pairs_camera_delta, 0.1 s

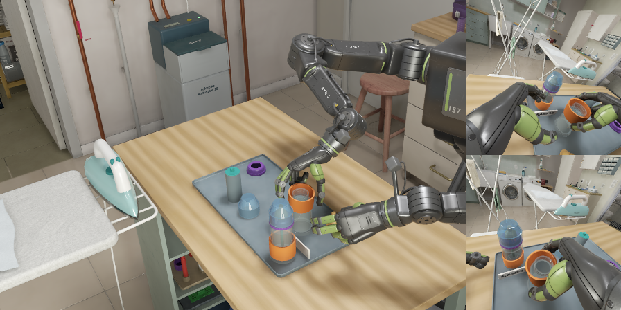R 169 110 1389, -7 99 10, -99 -9 14, 78, tips 15 0 124, 24 93 125, 6 93 125, -10 40 66, -21 39 60. L 227 145 1294, -39 10 92, 86 -32 40, 72, tips 15 -4 124, 24 -90 125, 6 -90 125, -10 -40 66, -22 -39 59. Base. Camera 1774, -8 -84 -54

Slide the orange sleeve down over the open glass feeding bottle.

R: position x=-1 y=-10 z=-7 rotation rx=+2.5 ry=-0.4 rz=+0.3 grip=-1 thumb thumb_x=+0 thumb_y=+0 thumb_z=+0 index index_x=+0 index_y=+0 index_z=+0 middle middle_x=+0 middle_y=+0 middle_z=+0 ring ring_x=+0 ring_y=+0 ring_z=+0 little little_x=+0 little_y=+0 little_z=+0 | L: position x=+0 y=+0 z=+0 rotation rx=+0.1 ry=+0.0 rz=-0.1 grip=+1 thumb thumb_x=+0 thumb_y=+0 thumb_z=+0 index index_x=+0 index_y=+0 index_z=+0 middle middle_x=+0 middle_y=+0 middle_z=+0 ring ring_x=+0 ring_y=-1 ring_z=+0 little little_x=+0 little_y=+0 little_z=+0 | base forward=+0 left=+0 turn_left=+0.0
